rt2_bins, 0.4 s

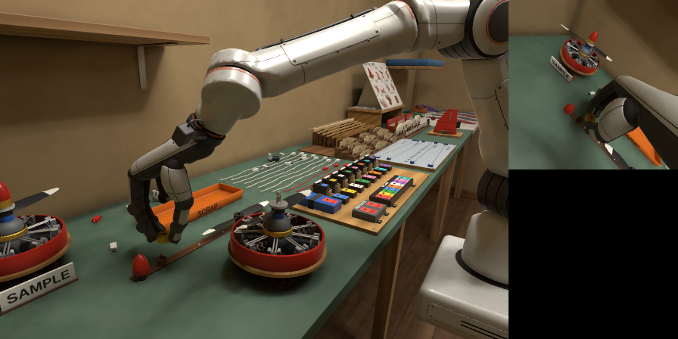R 560 503 53, -1 -1 -100, 97 25 -1, 19, tips 21 47 176, 33 87 177, 9 88 178, -15 61 80, -31 59 72. Base. Camera 111 821 334, 59 -76 -29, -79 -62 1

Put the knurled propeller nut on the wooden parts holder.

0 127 133 124 128 128 128 247 128 128 128 128 128 128 128 128 128 128 128 128 128 128 128 128 128 128
